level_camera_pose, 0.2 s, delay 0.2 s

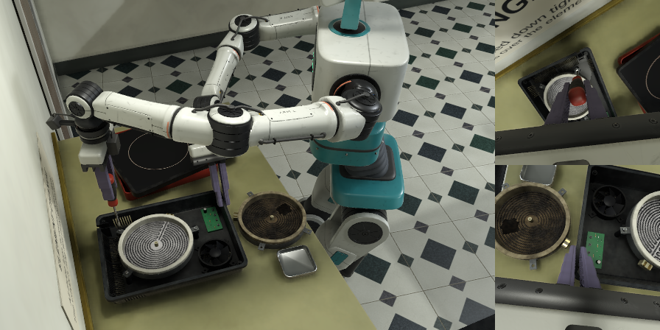R -63 979 923, 16 87 -47, -95 0 -31, 9. L -325 833 822, 0 100 0, -2 0 100, 27. Base. Camera 1035, 0 68 74, 100 0 0
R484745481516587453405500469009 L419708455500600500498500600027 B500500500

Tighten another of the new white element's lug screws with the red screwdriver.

R484745481516587453405500468006 L419710455500600500518500598000
